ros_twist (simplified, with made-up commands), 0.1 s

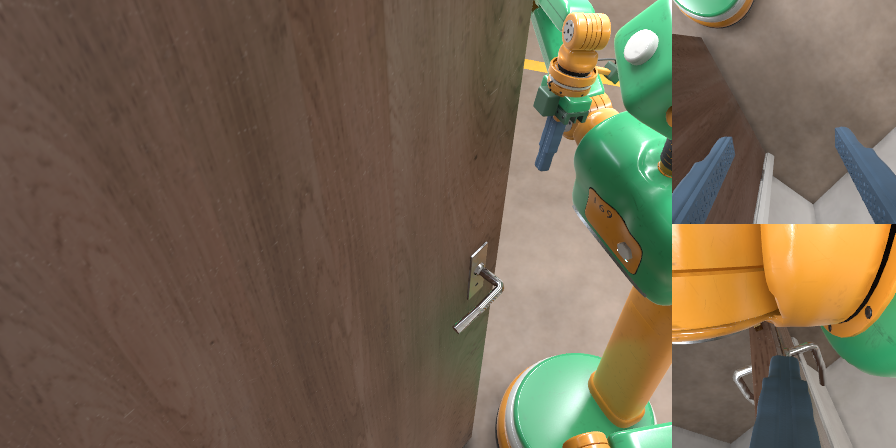R 171 -140 1197, 29 17 -94, 8 98 20, 0. L 412 312 1070, 0 0 -100, 0 100 0, 80. Camera 722 488 2240, -16 -54 -83, -90 42 -9

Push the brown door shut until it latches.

right_twist: {linear: {x: 0.034, y: 0.031, z: 0.079}, angular: {x: 0.39, y: -0.53, z: -0.26}}
right_gripper: {position: 0.000}
left_twist: {linear: {x: 0.003, y: 0.002, z: -0.001}, angular: {x: 0.00, y: 0.00, z: 0.00}}
left_gripper: {position: 0.080}
